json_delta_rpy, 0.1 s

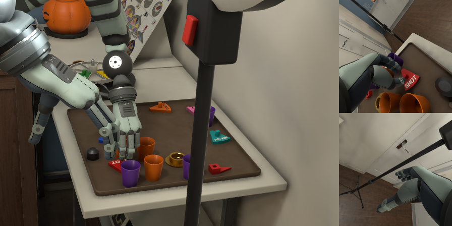R 425 -367 356, 0 0 -100, 100 0 0, 81, tips 13 -10 103, 18 89 104, 3 90 105, -11 90 102. L 411 134 51, 0 0 -100, -44 90 0, 20, tips 12 -23 104, 20 -56 106, 5 -56 105, -8 -34 56. Base. Camera 583 -973 707, -6 90 -44, 99 9 6

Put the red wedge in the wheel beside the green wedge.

{"left": {"position": {"x": 0.0, "y": -0.2, "z": -1.7}}}
